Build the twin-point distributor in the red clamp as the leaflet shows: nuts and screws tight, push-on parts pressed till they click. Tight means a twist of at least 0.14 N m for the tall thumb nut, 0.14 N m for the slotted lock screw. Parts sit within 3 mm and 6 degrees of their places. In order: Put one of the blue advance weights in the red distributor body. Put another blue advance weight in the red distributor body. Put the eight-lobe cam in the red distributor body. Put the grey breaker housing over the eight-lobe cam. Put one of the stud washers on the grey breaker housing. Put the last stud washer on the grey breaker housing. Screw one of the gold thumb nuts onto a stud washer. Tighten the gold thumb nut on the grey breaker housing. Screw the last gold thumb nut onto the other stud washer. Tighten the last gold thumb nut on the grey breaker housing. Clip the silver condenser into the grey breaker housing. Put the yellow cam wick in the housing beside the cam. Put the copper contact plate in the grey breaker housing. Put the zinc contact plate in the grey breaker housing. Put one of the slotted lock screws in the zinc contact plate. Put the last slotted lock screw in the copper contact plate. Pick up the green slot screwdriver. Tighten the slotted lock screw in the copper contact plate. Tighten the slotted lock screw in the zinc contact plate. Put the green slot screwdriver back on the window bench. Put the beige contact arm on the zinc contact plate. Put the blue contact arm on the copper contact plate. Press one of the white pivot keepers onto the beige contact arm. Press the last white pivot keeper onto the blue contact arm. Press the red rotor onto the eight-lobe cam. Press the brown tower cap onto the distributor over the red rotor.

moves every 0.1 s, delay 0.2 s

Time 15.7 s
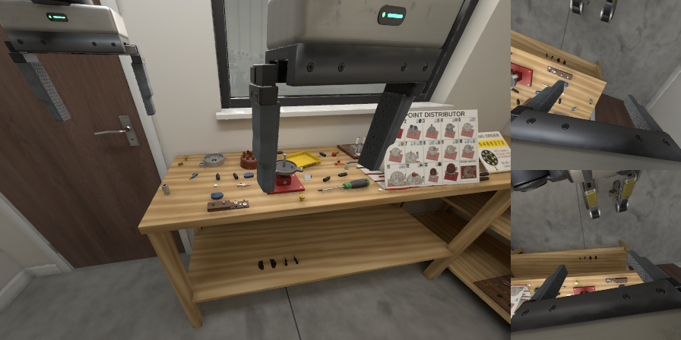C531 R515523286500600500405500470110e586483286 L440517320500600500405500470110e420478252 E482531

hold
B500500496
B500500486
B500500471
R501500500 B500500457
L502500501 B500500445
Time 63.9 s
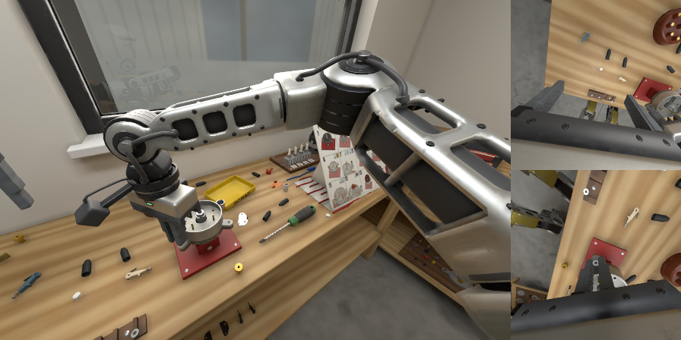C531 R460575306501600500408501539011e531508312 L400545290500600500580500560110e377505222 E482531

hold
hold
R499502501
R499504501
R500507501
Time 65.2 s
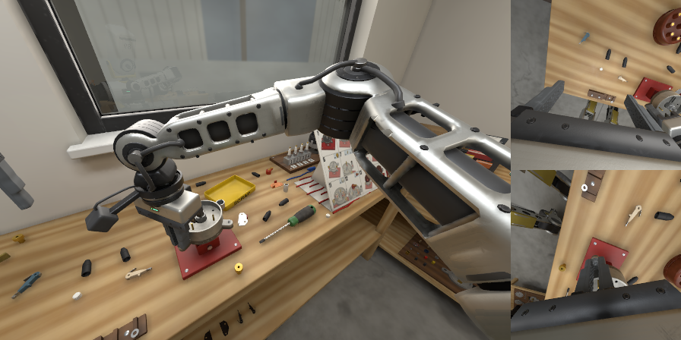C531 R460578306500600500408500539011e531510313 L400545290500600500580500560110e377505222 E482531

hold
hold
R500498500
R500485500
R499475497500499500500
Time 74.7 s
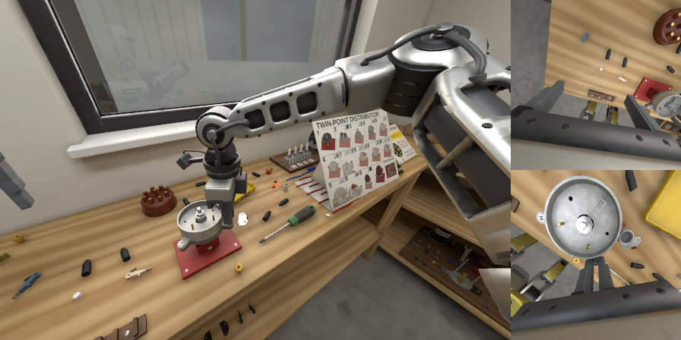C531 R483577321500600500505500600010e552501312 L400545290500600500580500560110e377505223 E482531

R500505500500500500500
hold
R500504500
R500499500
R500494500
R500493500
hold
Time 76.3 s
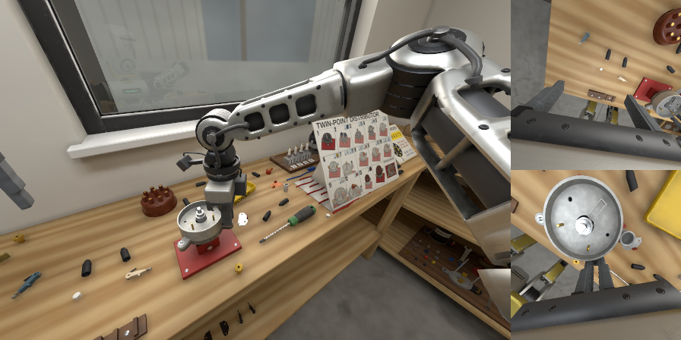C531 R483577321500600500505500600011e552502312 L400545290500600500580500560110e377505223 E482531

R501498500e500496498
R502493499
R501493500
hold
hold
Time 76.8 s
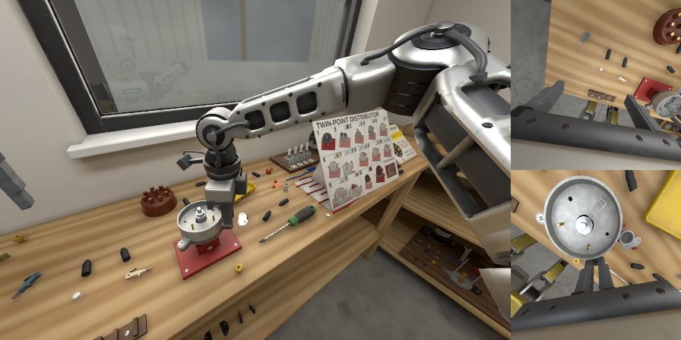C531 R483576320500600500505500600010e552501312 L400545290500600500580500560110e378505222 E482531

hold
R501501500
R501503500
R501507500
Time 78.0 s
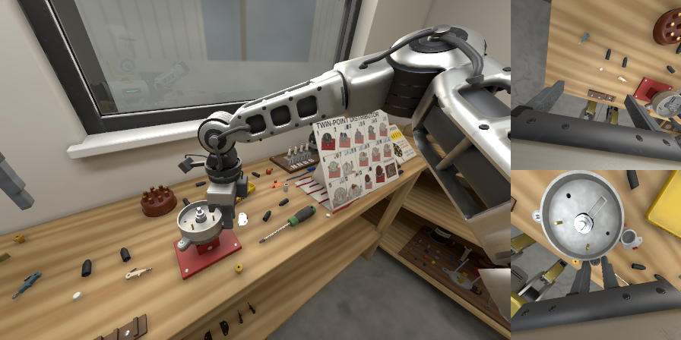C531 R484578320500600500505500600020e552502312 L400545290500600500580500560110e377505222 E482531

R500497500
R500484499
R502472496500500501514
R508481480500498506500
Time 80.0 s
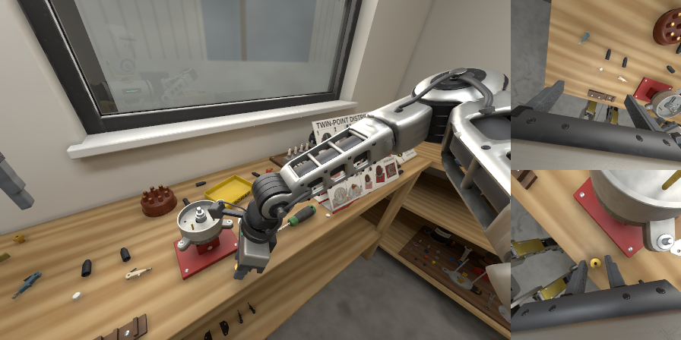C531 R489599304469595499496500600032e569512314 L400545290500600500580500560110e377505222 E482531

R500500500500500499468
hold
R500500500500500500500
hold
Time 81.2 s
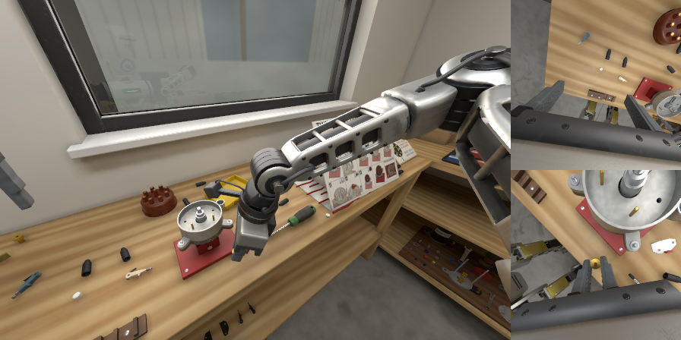C531 R488584307469595500499500600018e571507311 L400545290501600500580500560110e378505223 E482531

R488479530500503500500
R490492524501502500500
R495499514
hold
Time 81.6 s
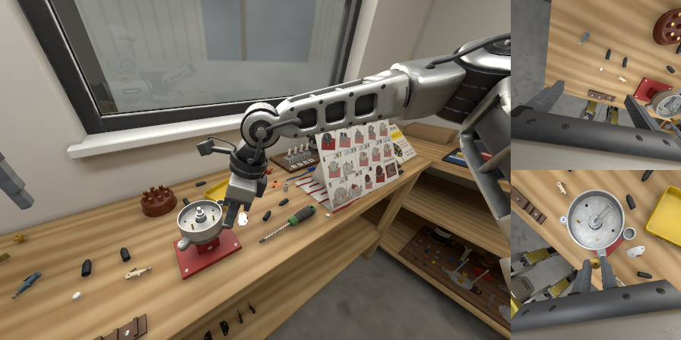C531 R484571318470595500504501600018e571503310 L400545290500600500580500560110e378505222 E482531

hold
hold
R500502500
R500503500
R500505499
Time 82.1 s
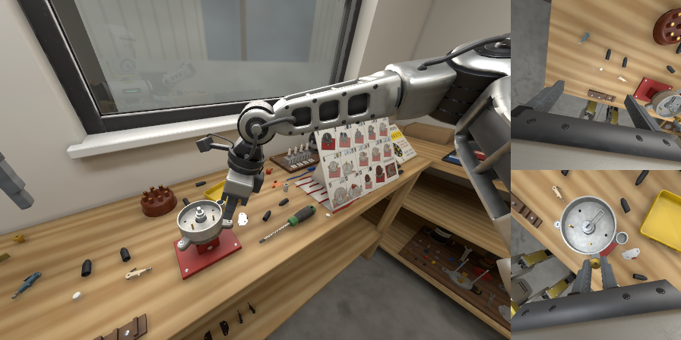C531 R483571321469595501505500600018e570504311 L400545290500600500580500560110e377505223 E482531

R500506499
R500505500
hold
hold
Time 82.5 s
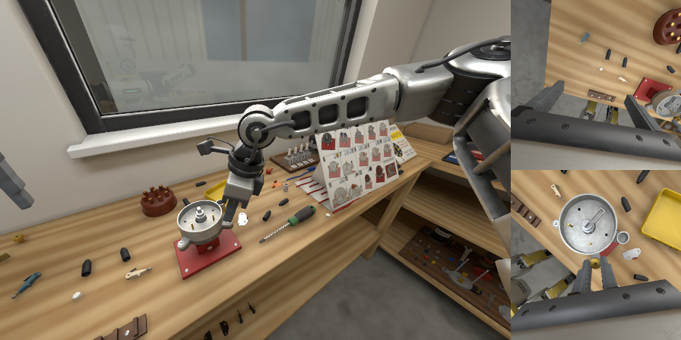C531 R483573320469595501505500600018e570505311 L400545290500600500580500560110e377505223 E482531

hold
R499500501498504500500e498496499
R499500501493522500500
R499500501487542501500
R499500501483552501500
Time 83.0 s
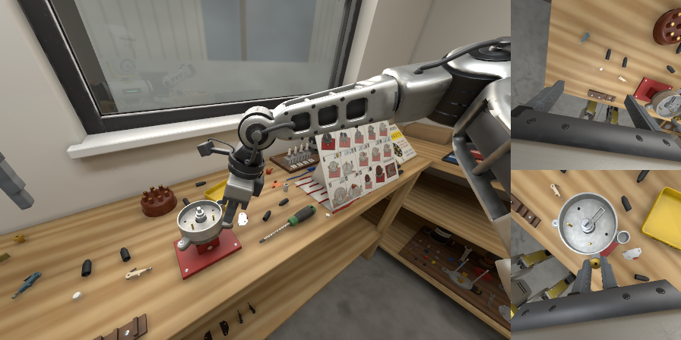C531 R483574320470595501506501600018e569504311 L400545290500600500580500560110e377505223 E482531

R499500501481554501500e495487494
R499500501481554501500
R499501500482555502500
R499501500483555502500
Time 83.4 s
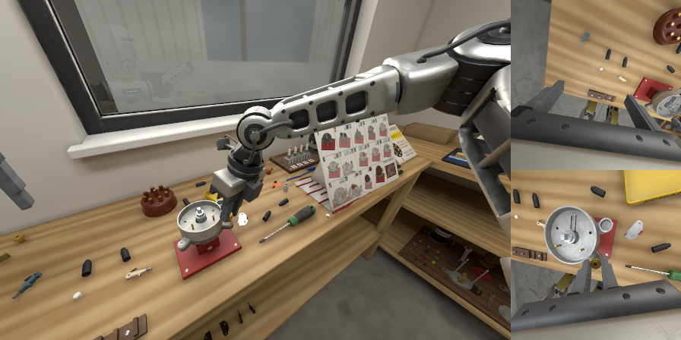C531 R483573320470595502566519572019e567499309 L400545290500600500580500560110e377505223 E482531

R499501500482554502500
R499501500482553502500e496492496
R499501500482553502500e499498499
R499501500483554501500e499499499
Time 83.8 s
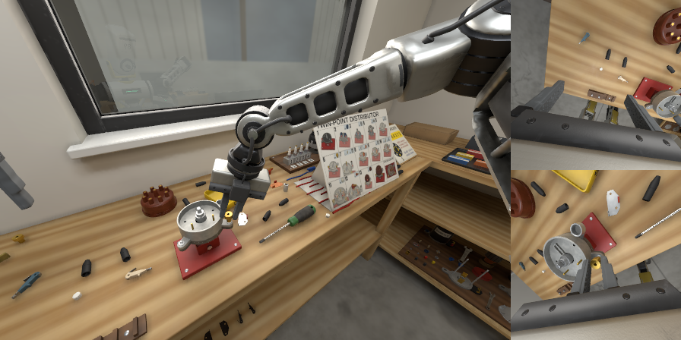C531 R483573321470595502595530498019e565493306 L400545290500600500580500560110e377505223 E482531

R498501500483554501500e500501500
R498501500483554501500
R498502500484550501500
R499502501490532501500
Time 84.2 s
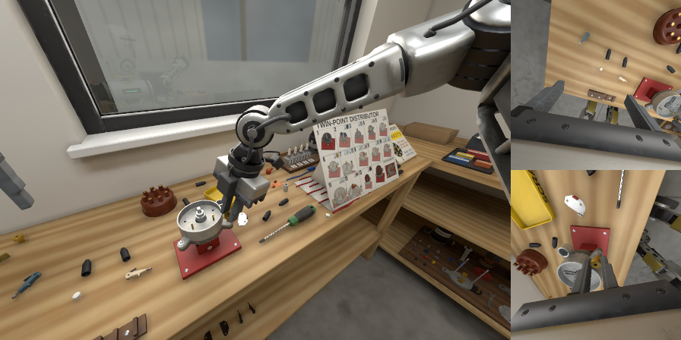C531 R483573321470595501563521425019e564492305 L400545290500600500580500560110e377505223 E482531

hold
hold
R499502501500500500500
R498502501500500500510
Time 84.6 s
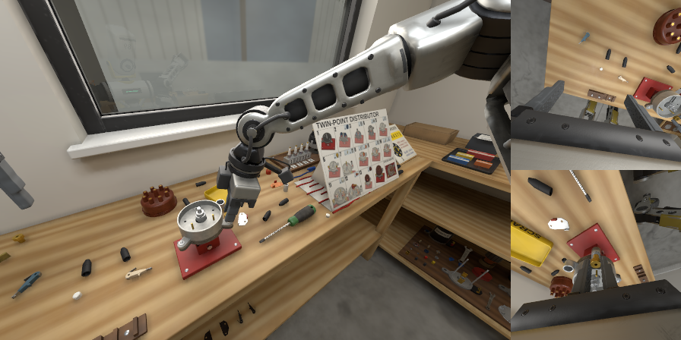C531 R483573321470595501520508402018e563489303 L400545290500600500580500560110e377505223 E482531

R499502501500500500507
hold
R500500500
R500499499502496500500
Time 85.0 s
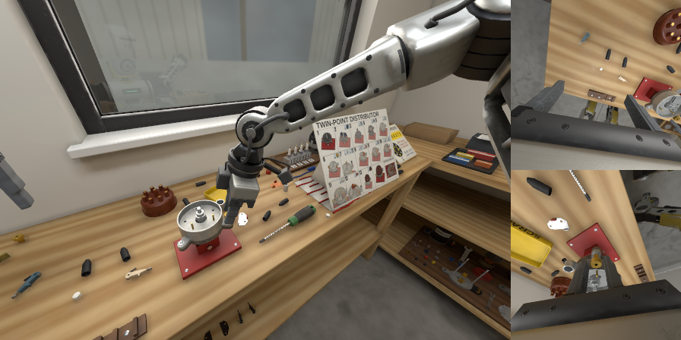C531 R483573321470595501520507402025e562489303 L400545290500600500580500560110e378505222 E482531

R500499500508478500500
R500500500513458500500
R500501500516448499500
R500500500517446499500
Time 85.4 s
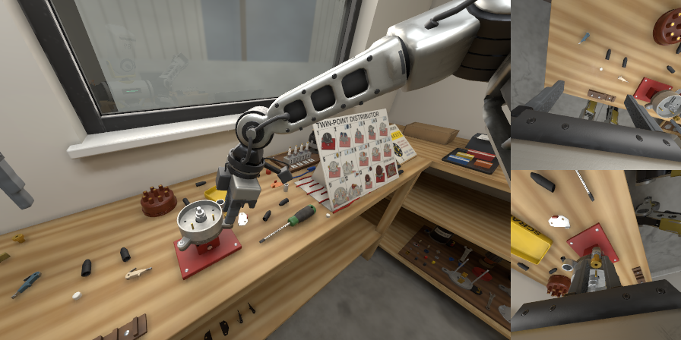C531 R483573321470595502532512406025e563490304 L400545290500600500580500560110e378505223 E482531

R500500500517446500500
R500500500517447500500
R500500500517447500500
R500500500517446500500
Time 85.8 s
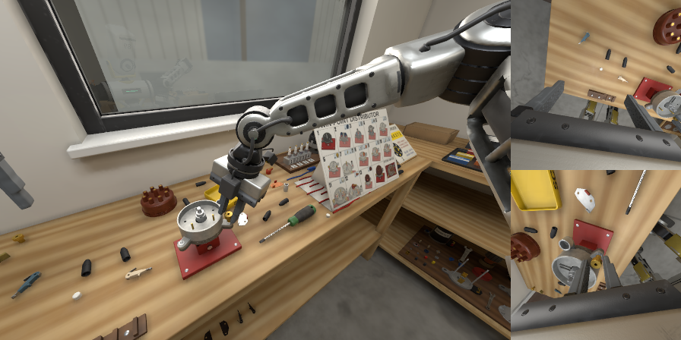C531 R483573320470595501587528460025e567498308 L400545290500600500580500560110e378505223 E482531

R500500500517446499500e503510505
R500500501518447499500
R499500500517447500500
R500501500517446500500
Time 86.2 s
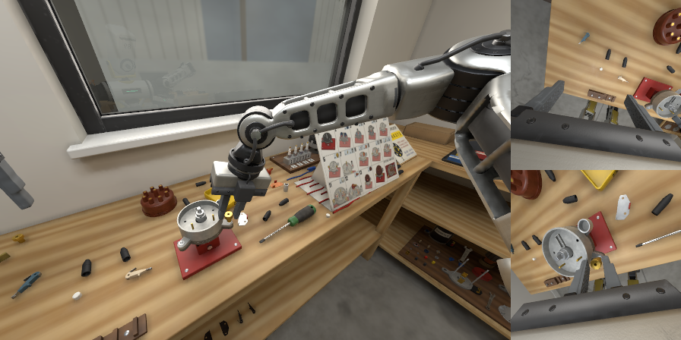C531 R483574320470595501587527540025e569503311 L400545290500600500580500560110e377505222 E482531

R500500500517446500500e503509503
R500500500517446499500
R500500500517447499500
R500500500517447500500
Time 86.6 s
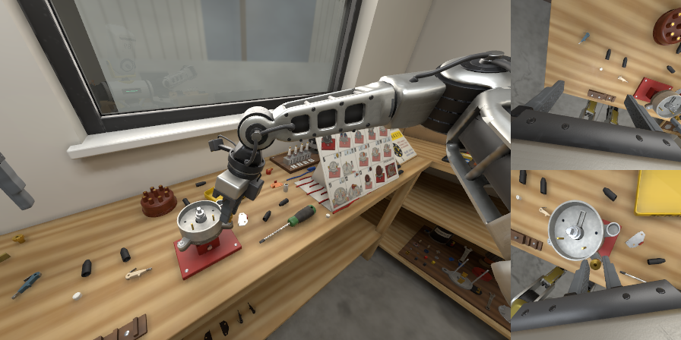C531 R483574320469595501532509594025e570508312 L400545290500600500580500560110e377505222 E482531

R500500500517446500500e502507502
R500500500517446500500
R500500500517446499500
R500500500517446499500e501506502
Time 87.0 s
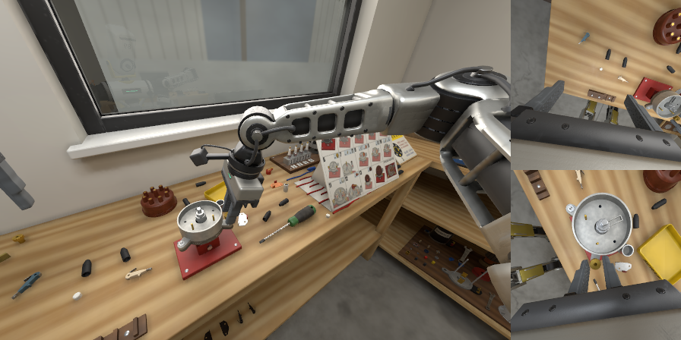C531 R483574321469595501456485588025e571512314 L400545290500600500580500560110e377505222 E482531

R500500500517447500500
R500500500517447500500
R500501500517446499500
R500500500518446499500e500504501
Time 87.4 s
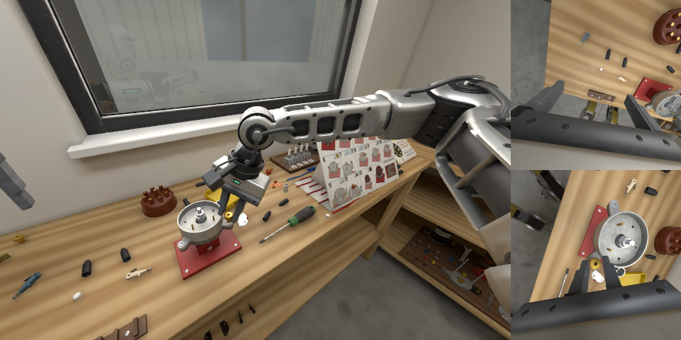C531 R483574321469595501408470526025e571515315 L400545290500600500580500560110e377505223 E482531

R500500500517446500500
R500500500516450500500
R500500500510468500500
hold
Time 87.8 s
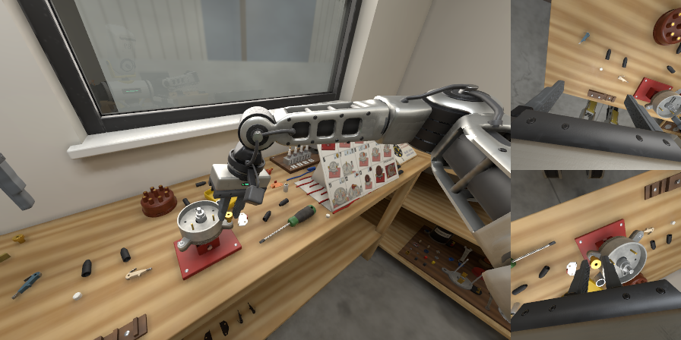C531 R483574320469595501419475446025e572518315 L400545290501600500580500560110e377505223 E482531

R500500500
R500500500500500499475
hold
R500500500
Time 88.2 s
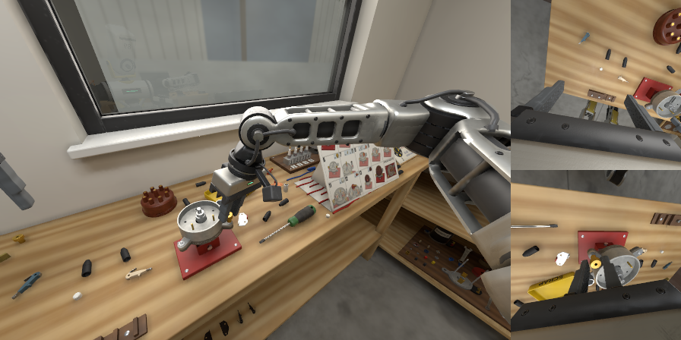C531 R483574320469595501438480424025e572519315 L400545290500600500580500560110e377505223 E482531

hold
R500500500499504501500
R500500500493522501500e502494498
R500500500487542501500
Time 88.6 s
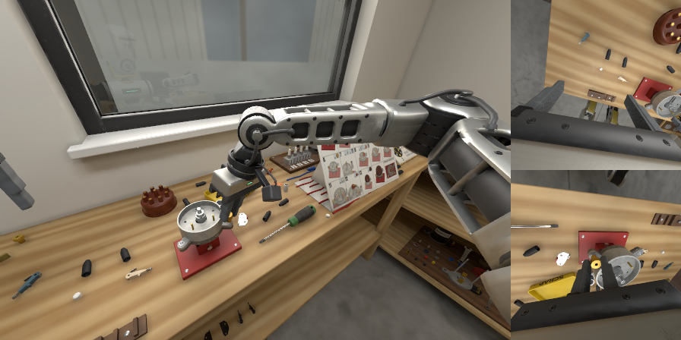C531 R483574321470595501438481424019e572519316 L400545290500600500580500560110e377505222 E482531

R500500500483552501500
R500500500482553502500
R499500500482554502500e502494498
R499500500482554502500
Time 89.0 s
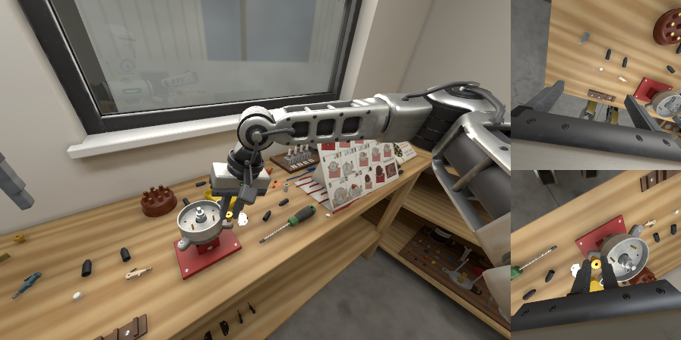C531 R483574321471596502407472476019e571516315 L400545290500600500580500560110e377505222 E482531

R499500500483554502500
R499499500483554501500
R499499500483554501500e500490497
R499499500483553501500
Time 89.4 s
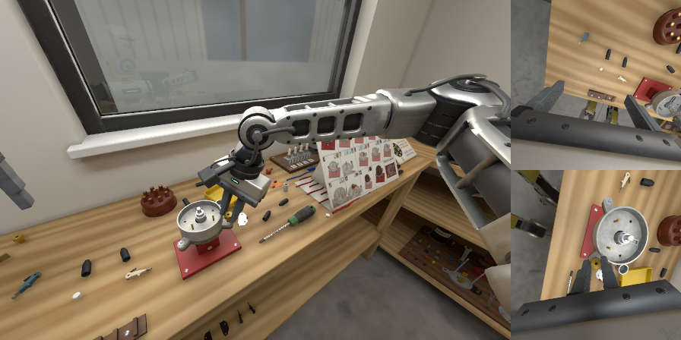C531 R483574321470595501421474556019e571514314 L400545290500600500580500560110e377505223 E482531

R499499500483553501500
R499500500483554501500
R499500501484554501500e498489496
R499500501484554501500
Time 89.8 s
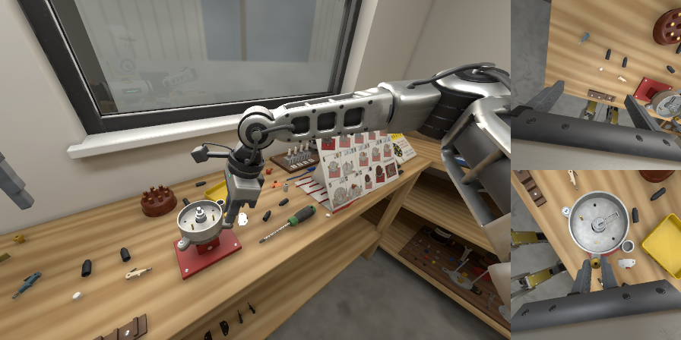C531 R483574320470595500485495599018e571511313 L400545290500600500580500560110e377505223 E482531

R499500501482554501500
R499500501482554501500
R499501501482554501500e497489496
R499501500482554502500
